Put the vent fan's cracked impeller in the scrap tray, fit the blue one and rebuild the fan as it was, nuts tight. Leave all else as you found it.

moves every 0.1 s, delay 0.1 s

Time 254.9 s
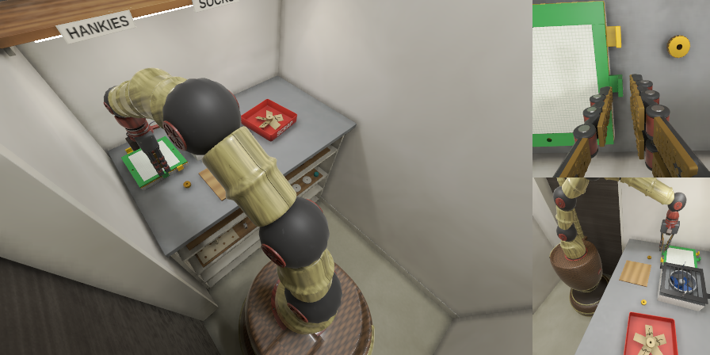C554 R401660376500600500565500424020e475552312

R502514500
R502509500
hold
hold
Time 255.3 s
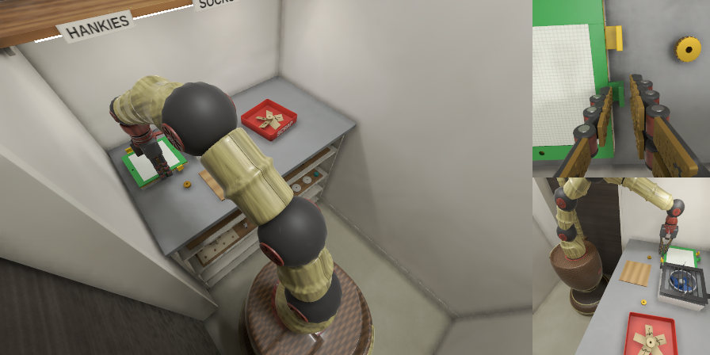C554 R401667376500600500565500424020e474554313

R501498500
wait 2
R501498500500499500480
hold
R501498500500500500500
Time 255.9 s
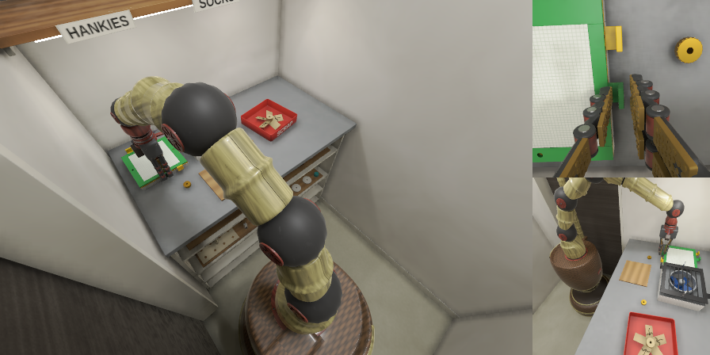C554 R401667376500600500565500424020e474554313

hold
hold
hold
hold
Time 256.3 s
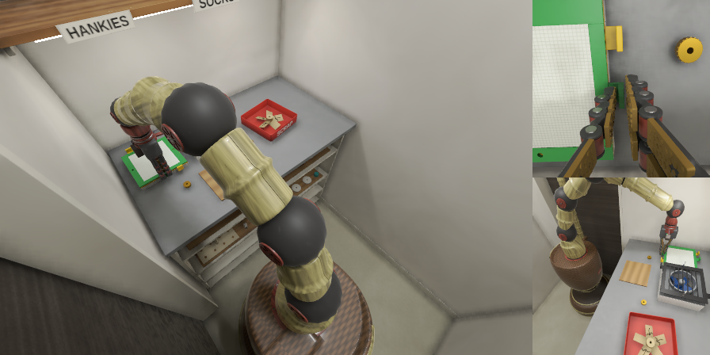C554 R401667376500600500565500424006e474554313

hold
hold
hold
hold
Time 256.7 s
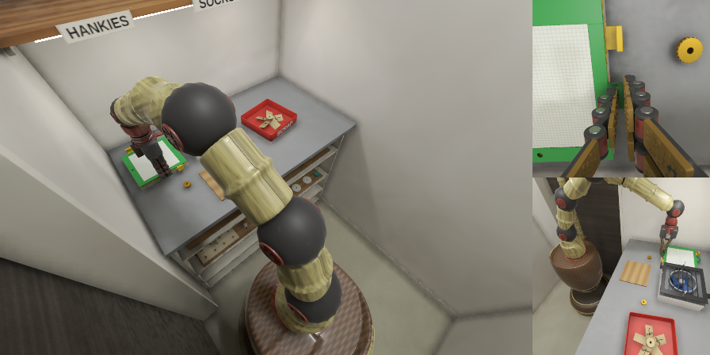C554 R401667376500600500565500424005e474554313

hold
R501493500
R502484499
R502472500
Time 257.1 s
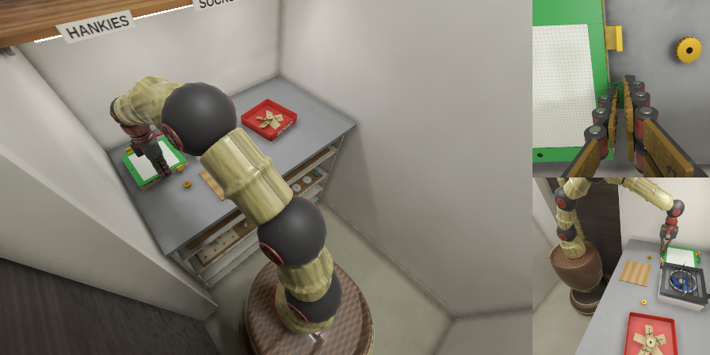C554 R401665376500600500565500424005e475553313

R503463501
R505455503
R508450506
R515450511500500499500
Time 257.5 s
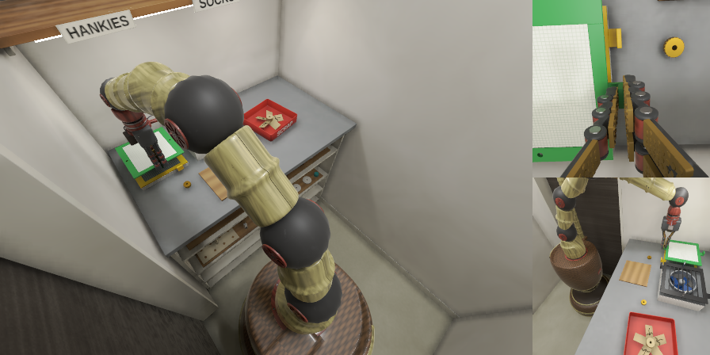C554 R402648378500600500565500424005e479549310

R524455518
R532466526500500498500
R539478533500500498500
R543489536500500497500
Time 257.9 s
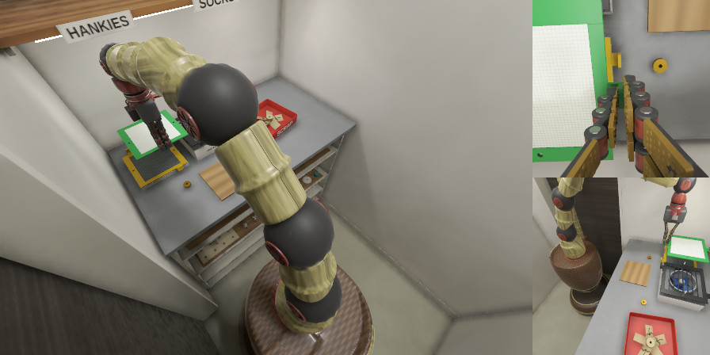C554 R413634387502600499565498424005e484546312

R545492537501500497500
R545492537501500497500
R545491536
R544492535500500498500
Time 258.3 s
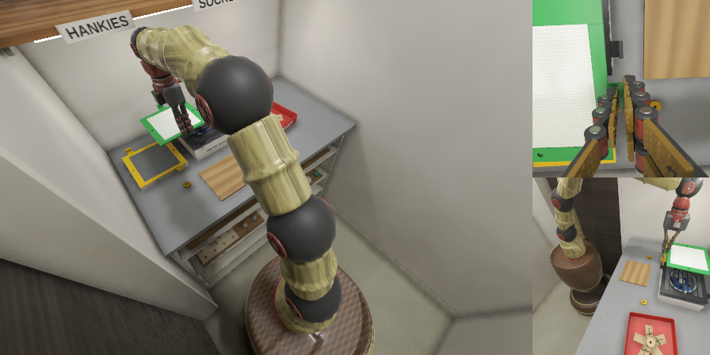C554 R431632402505600499565496424005e489546318

R541493533501500497500
R534496527
R524499520501500498500
R514504511
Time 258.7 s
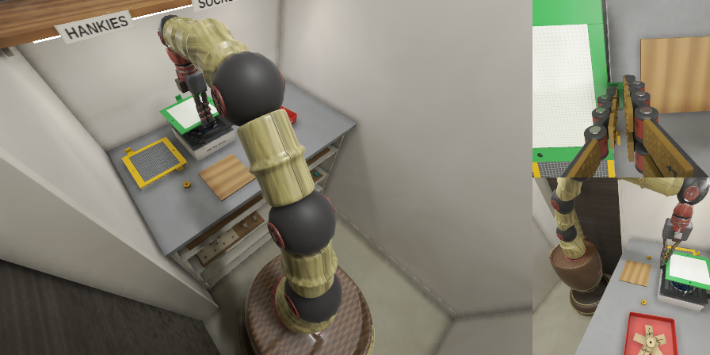C554 R445631413508600499565494424005e492548323

R505509503
R501508499
hold
R501499499
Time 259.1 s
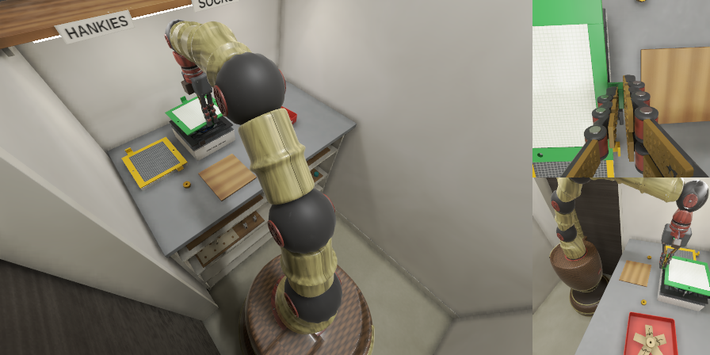C554 R446634414509600499565494424005e493549324

hold
hold
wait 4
R500498498
hold
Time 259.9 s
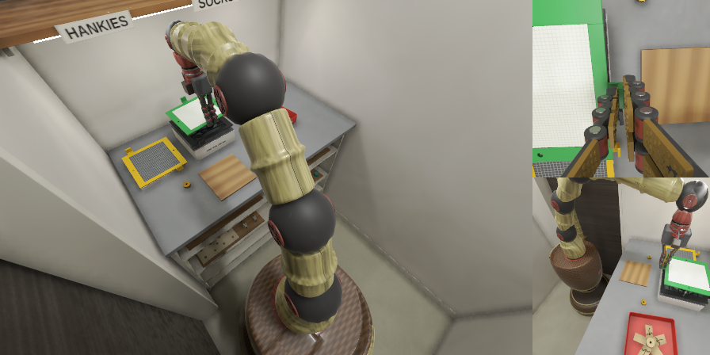C554 R446634414509600499565494424005e492548324

hold
hold
hold
R501500499501500501500
R501502499502501501500
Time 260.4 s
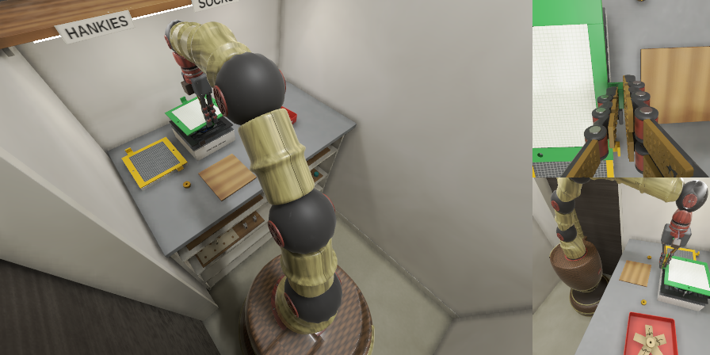C554 R446634414509600500565494424005e493548323

R501503499
R501503499
R501503499
R501503499
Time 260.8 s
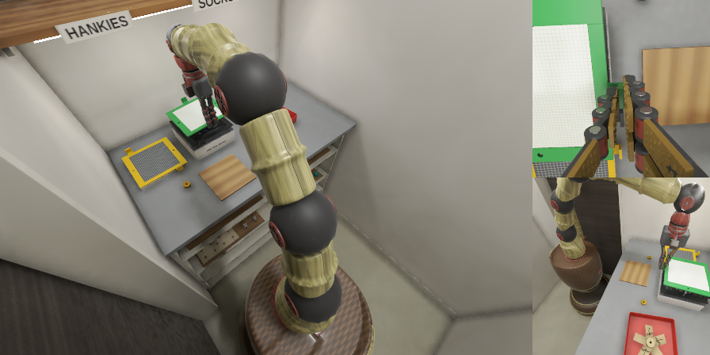C554 R446636414508600501564495424005e493548323

R501503499
R501503499
R500503500
R500503500
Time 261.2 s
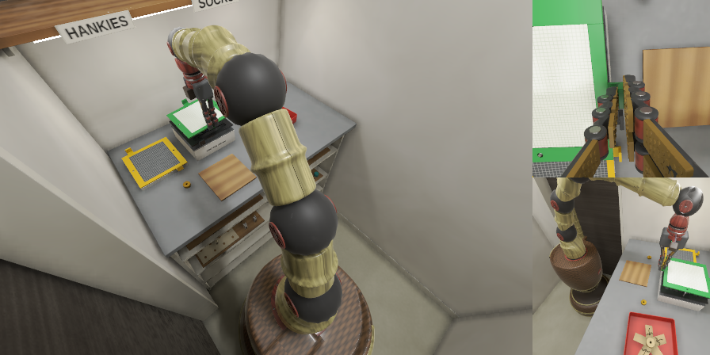C554 R446638414508600501564495424005e493548323

R500503499
R500502499
R500502499
R501503499
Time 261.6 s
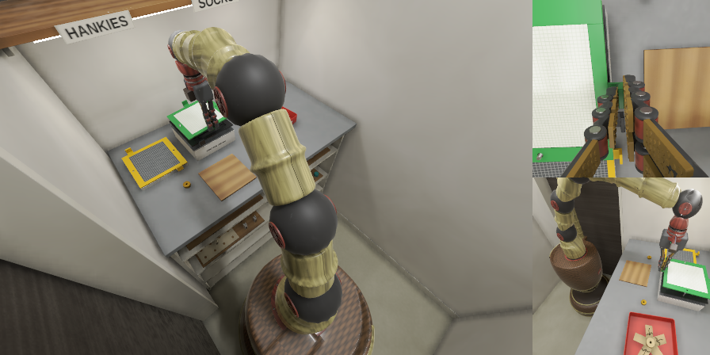C554 R446640414508600501564495424005e492549324

R500504499
R500504499
R500504499
R500504499
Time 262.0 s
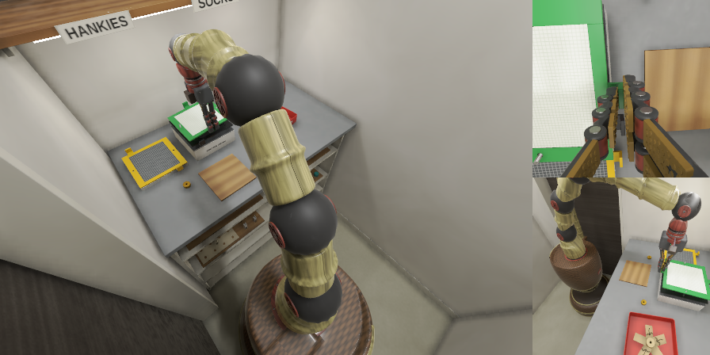C554 R446642414508600501564495423005e492549324

R501504499500500501500
R501504499500500502500
R501504499500500503500
R501503499
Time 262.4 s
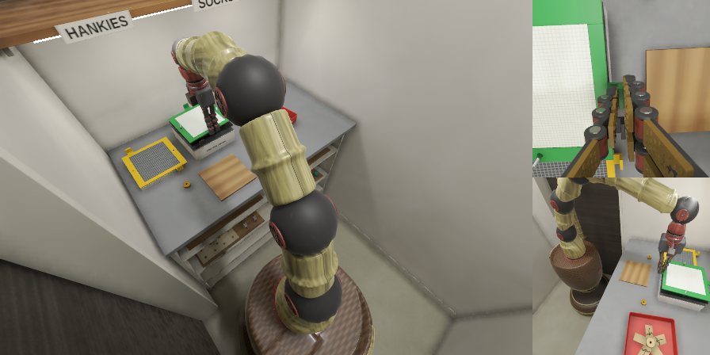C554 R446644414506600501564497423005e493549324

R501503499500500502500
R501504499501499502500
R501504499501499503500
R501504499501500503500
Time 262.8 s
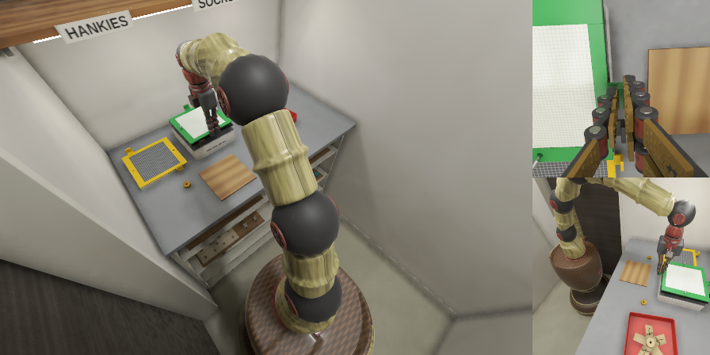C554 R446646414504600501565499424005e494549324

R501504499500500502500
R501504499500500502500
R501503499
R501502499
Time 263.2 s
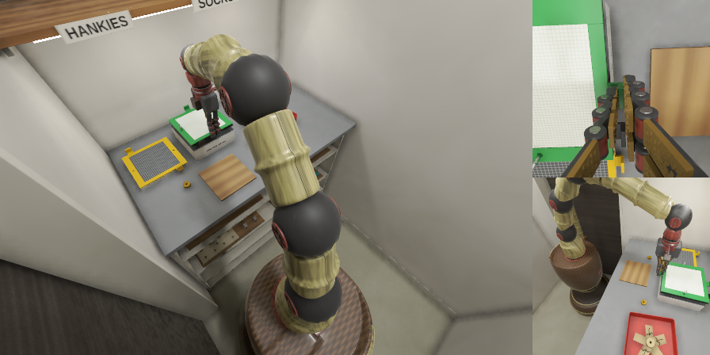C554 R447649414500600501565500424005e495549324

hold
hold
hold
R501499499500500500514
hold
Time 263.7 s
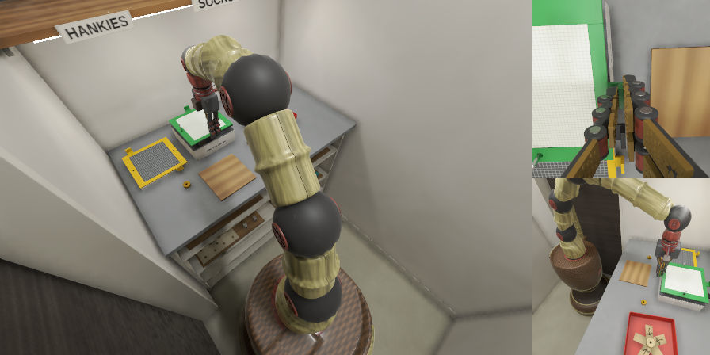C554 R447649414500600501565501424005e495549324

hold
hold
hold
hold
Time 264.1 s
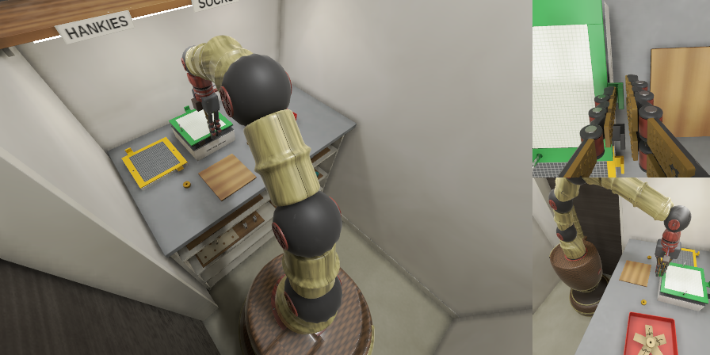C554 R447650414500600501565501424019e495549324

hold
hold
R500493499
R500484499
R497479496
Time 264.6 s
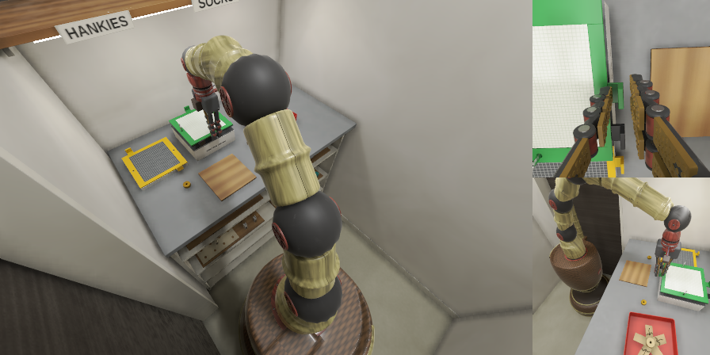C554 R447648414500600501565501424020e495549323

R490480490
R479488482
R468494473
R461500467
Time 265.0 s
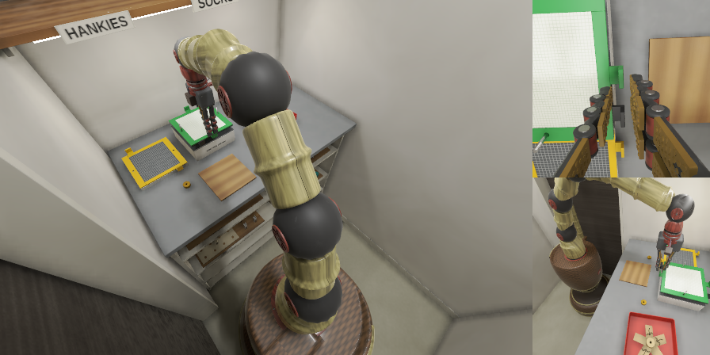C554 R441642409500600501565501424020e493547320

R457501464
R457505464
R459512465499500501500
R465522470
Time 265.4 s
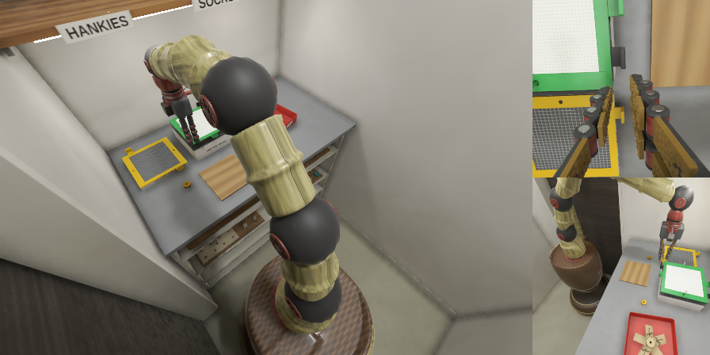C554 R424644396501600501565501424020e486547315

R473532477
R482533484
R489526490
R495513495
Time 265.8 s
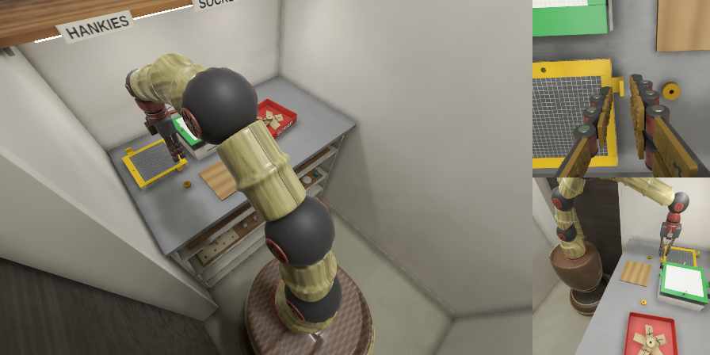C554 R413656387501600501565500424020e481550315

R499504498
hold
hold
hold
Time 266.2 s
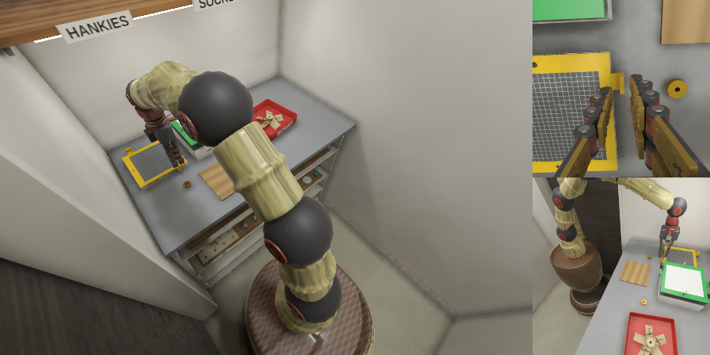C554 R412659386500600500565500424020e480551315

hold
hold
R502498500
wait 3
R501505500
R502512500
R502518499
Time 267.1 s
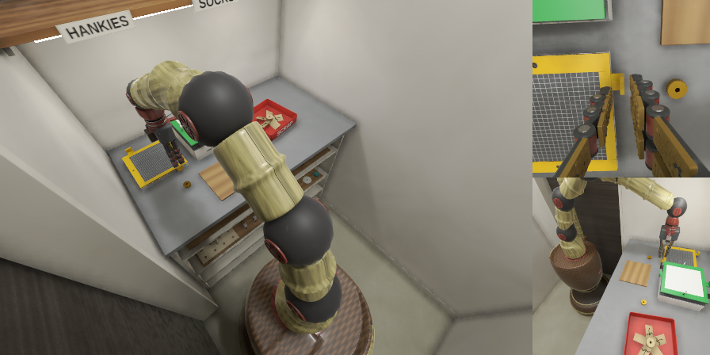C554 R412660386500600500565500424020e480551315

R501517500
R501514500
R501509500
R502504500
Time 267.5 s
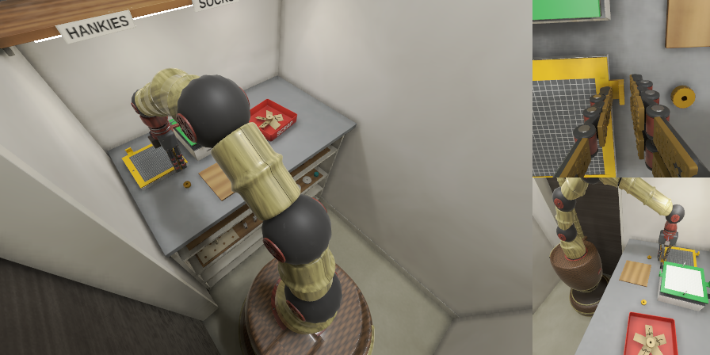C554 R412667386500600500565500424020e479553317

hold
hold
hold
R501499499499500500480
hold
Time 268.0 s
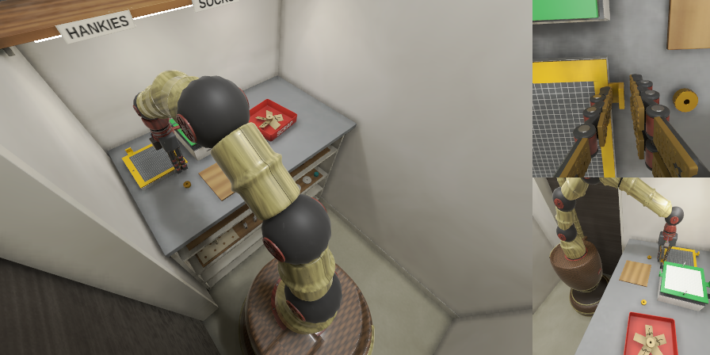C554 R412668386500600500565500424020e479553317

R501498500500500500500
hold
hold
hold
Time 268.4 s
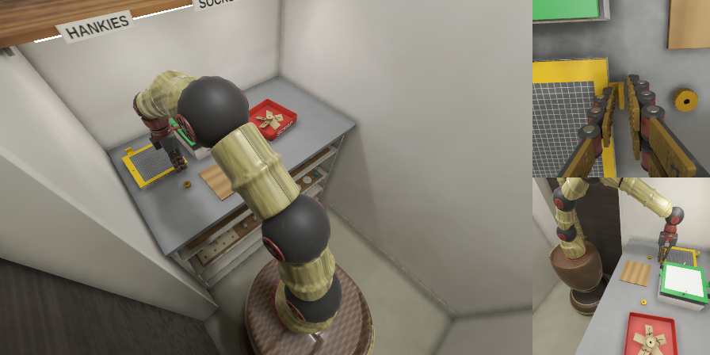C554 R412668386500600500565500424010e479553317

hold
hold
hold
hold
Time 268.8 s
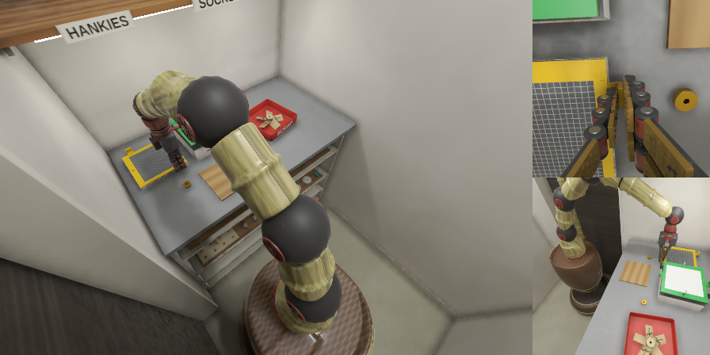C554 R412668386500600500565500424005e479553317

R501494500
R501485500
R502473500
R503463501
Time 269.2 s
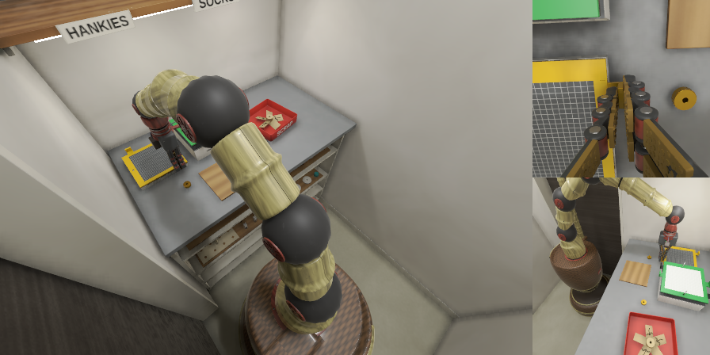C554 R412665386500600500565500424005e480552316

R505455503
R507449505
R509449506
R510454507
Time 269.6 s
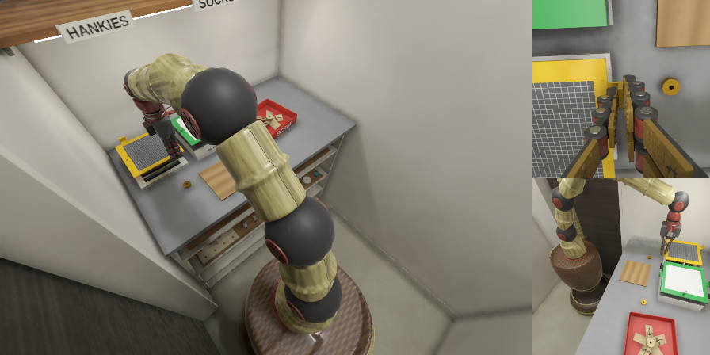C554 R414647388500600500565500424005e484547313

R514466510500500499500
R520480516
R528489523500500498500
R537493530
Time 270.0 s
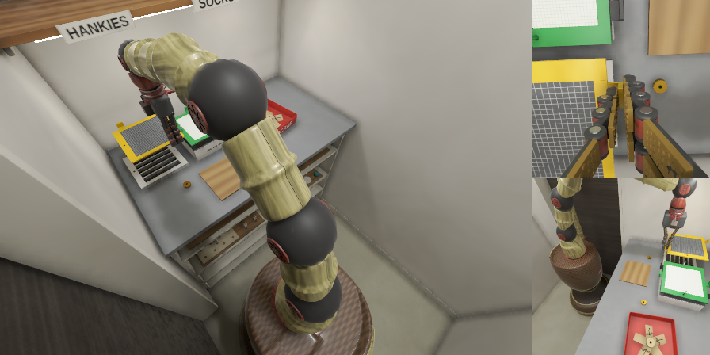C554 R420636393501600500565499424005e487546314

R542492534500500498500
R544492535500500498500
R544492535500500497500
R543493535
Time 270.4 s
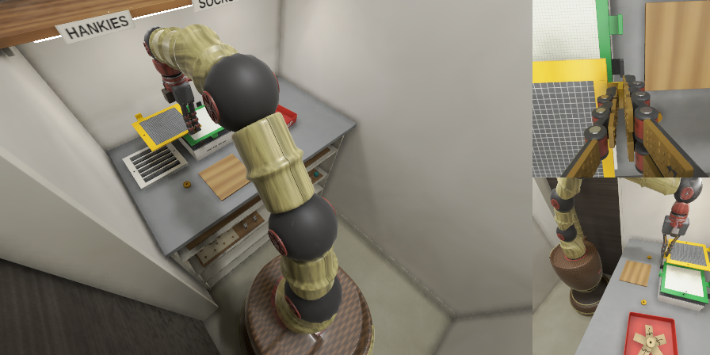C554 R436633406504600499565497424005e491547320

R542493534501500498500
R540493532501500498500
R534494527501500497500
R525497520
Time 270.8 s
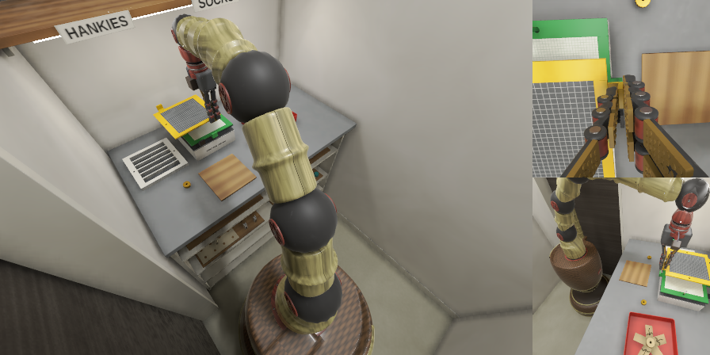C554 R452631419507600499565495424005e495549327

R514501511
R506506504
R501506499500500500500
R500503498
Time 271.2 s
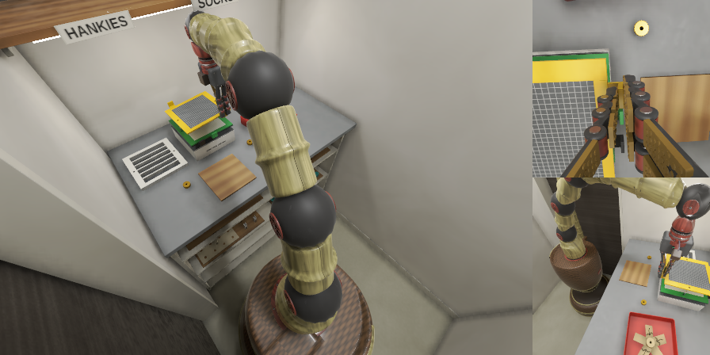C554 R458633424508600499565494424005e496551329

hold
hold
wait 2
R499498498
hold
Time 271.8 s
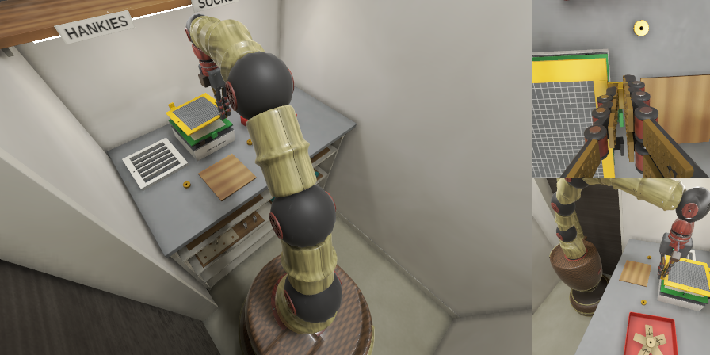C554 R458634424509600499565493424005e496551329

hold
hold
hold
R501500498501500501500
R501502498502500501500
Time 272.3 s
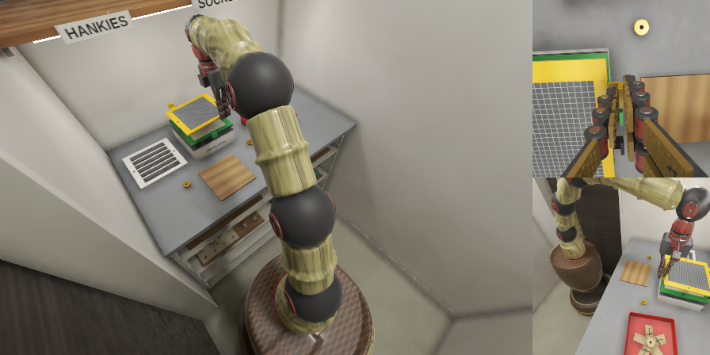C554 R457634423508600499565494424005e496550329

R501503498
R500503498
R500503499
R500504499
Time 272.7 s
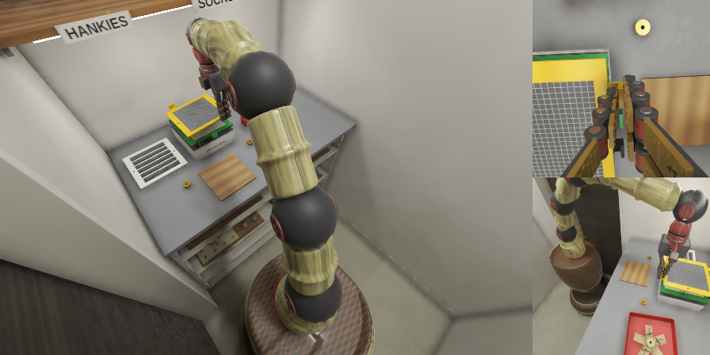C554 R457636423508600500565495424005e496550328

R500503499
R500503498
R500503499
R501503499
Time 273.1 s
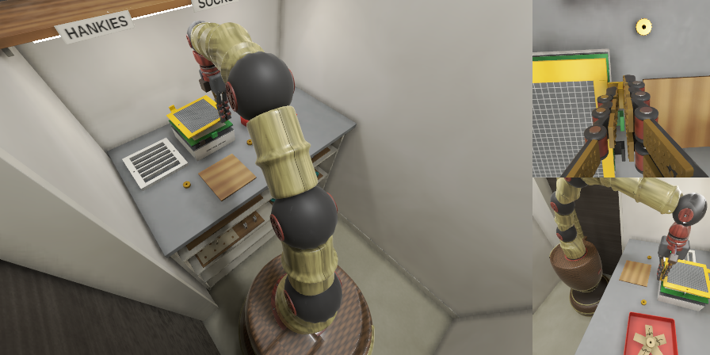C554 R457638423508600500564495424005e496550328

R500502499
R500501499
R500502498
R500503498
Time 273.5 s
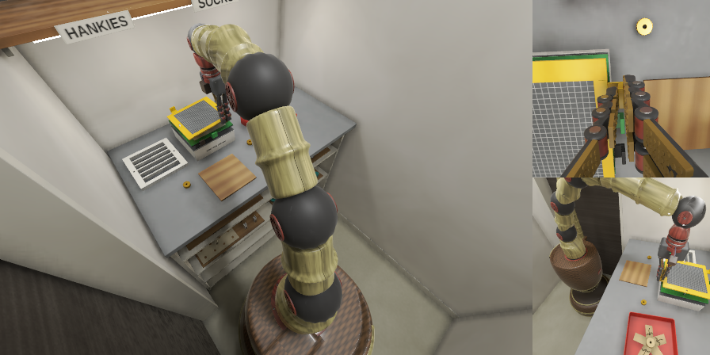C554 R457639423508600500564495424005e496551329

R500504499
R500503499
R500504499
R500503499
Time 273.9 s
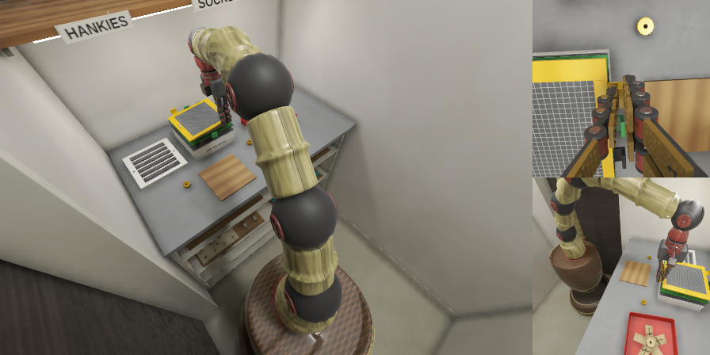C554 R457642423508600500564495424005e496551329

R500503499500500501500
R501504499500500502500
R501504498501500503500
R501504498501500503500
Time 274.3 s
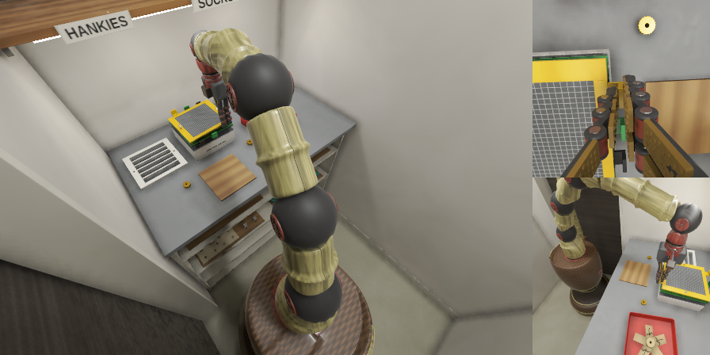C554 R457644423506600500565496424005e497551329

R501503498
R501503499500499502500
R501503499500499503500
R501503499500500503500
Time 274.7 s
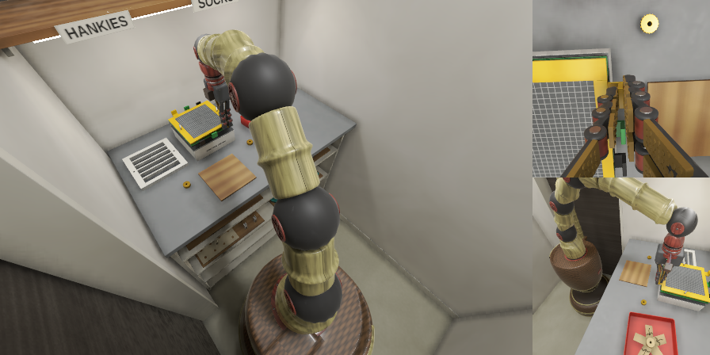C554 R458646423503600501565499424005e498551329

R501503499501500503500
R501503499501500502500
R501503498500500502500
R500502499
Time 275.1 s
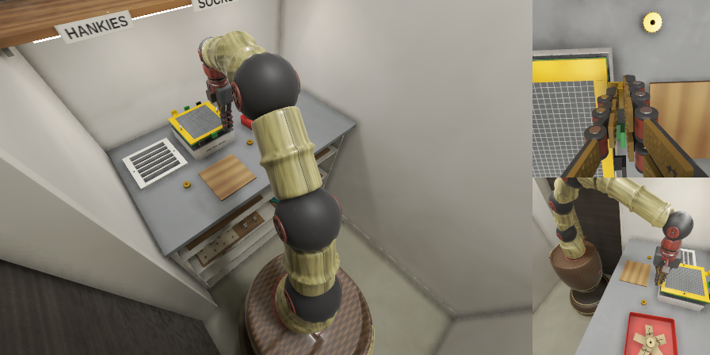C554 R458648423500600501565501424005e499551329

R500501499
hold
hold
R500500499500500500540
R500499499500500500540
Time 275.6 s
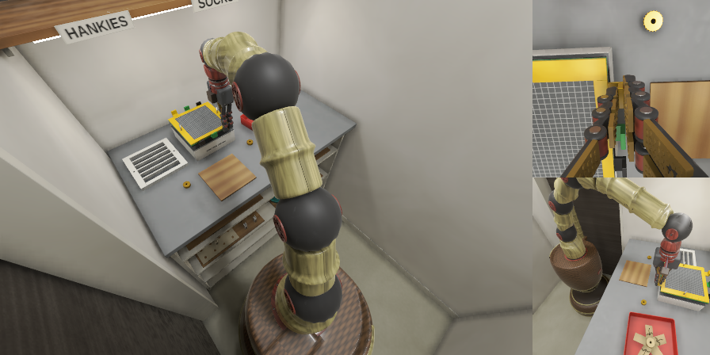C554 R458648423499600501565501424005e498551329

R500499499501500500540
R500499499501500499540
R501498498500500500540
R500498499500500500540
